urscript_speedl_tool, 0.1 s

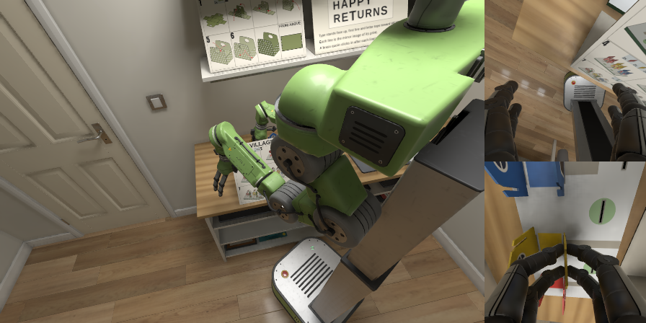R 5 860 921, -16 99 4, 25 8 -97, 0, tips 18 -6 145, 18 7 146, -18 6 146, -18 -6 146. L -111 713 562, 0 100 0, 79 0 61, 126, tips 18 74 147, 18 -74 147, -18 -74 147, -18 74 147. Base. Camera 932, -7 73 68, 100 10 0

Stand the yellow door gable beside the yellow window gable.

speedl(in_tool([0.017, -0.005, 0.000, -0.02, 0.07, -0.01]), a=5) # right
rq_move(255) # right
set_thumb([0.000, 0.000, 0.000]) # right
set_index([0.000, 0.000, 0.000]) # right
set_middle([0.000, 0.000, 0.000]) # right
set_ring([0.000, 0.000, 0.000]) # right
speedl(in_tool([0.003, 0.002, 0.001, 0.00, 0.00, 0.00]), a=5) # left
rq_move(0) # left
set_thumb([0.000, 0.000, 0.000]) # left
set_index([0.000, 0.000, 0.000]) # left
set_middle([0.000, 0.000, 0.000]) # left
set_ring([0.000, 0.000, 0.000]) # left
set_base([0.000, 0.000, 0.00])
